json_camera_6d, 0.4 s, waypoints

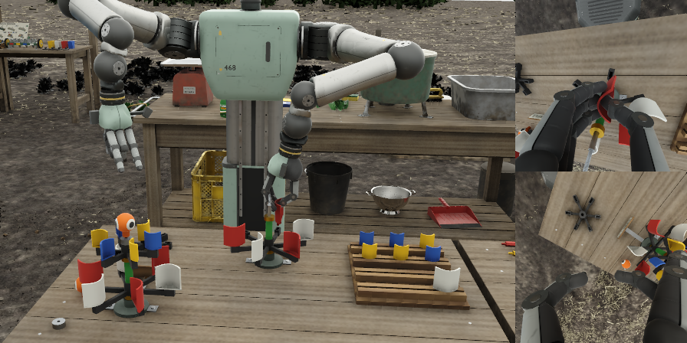R -353 -28 1413, -1 95 32, 52 28 -80, 36, tips 0 -27 129, 23 99 133, 0 26 131, -23 102 129. L 51 89 1546, -22 91 35, 95 28 -14, 0, tips 0 8 143, 23 -1 144, 0 -8 146, -23 -1 144. Base. Camera 1550, 1 -95 -31
{"right": {"position": [-0.353, -0.028, 1.413], "rotation": [0.852, -0.158, 0.499, 0.523, 0.283, -0.804], "gripper": 0.036, "thumb": [0.000, -0.027, 0.129], "index": [0.023, 0.099, 0.133], "middle": [0.000, 0.026, 0.131], "ring": [-0.023, 0.102, 0.129]}, "left": {"position": [0.051, 0.089, 1.546], "rotation": [0.223, -0.302, 0.927, 0.950, 0.281, -0.138], "gripper": 0.000, "thumb": [0.000, 0.008, 0.143], "index": [0.023, -0.001, 0.144], "middle": [0.000, -0.008, 0.146], "ring": [-0.023, -0.001, 0.144]}, "base": [0.000, 0.000, 0.000]}

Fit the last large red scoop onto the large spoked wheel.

{"right": {"position": [-0.353, -0.029, 1.413], "rotation": [0.852, -0.158, 0.499, 0.523, 0.284, -0.804], "gripper": 0.036, "thumb": [0.000, -0.028, 0.129], "index": [0.023, 0.102, 0.129], "middle": [0.000, 0.027, 0.130], "ring": [-0.023, 0.102, 0.130]}, "left": {"position": [0.052, 0.089, 1.550], "rotation": [0.253, -0.288, 0.924, 0.941, 0.295, -0.166], "gripper": 0.000, "thumb": [0.000, -0.002, 0.138], "index": [0.023, 0.003, 0.142], "middle": [0.000, 0.006, 0.140], "ring": [-0.023, 0.001, 0.143]}, "base": [0.000, 0.000, 0.000]}
